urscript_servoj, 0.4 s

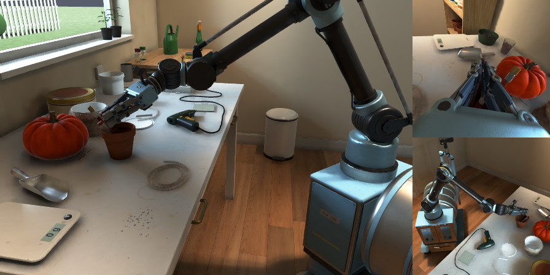R joints -60 33 122 57 44 -66, 592 874 149, -15 91 -38, 99 16 0, 7. Camera -386 1172 497, 77 -51 -39, -55 -83 0
servoj([-1.0483, 0.5710, 2.1347, 0.9882, 0.7642, -1.1453])
rq_move(240)

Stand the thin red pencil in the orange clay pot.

servoj([-1.0483, 0.5692, 2.1333, 0.9890, 0.7646, -1.1451])
rq_move(208)
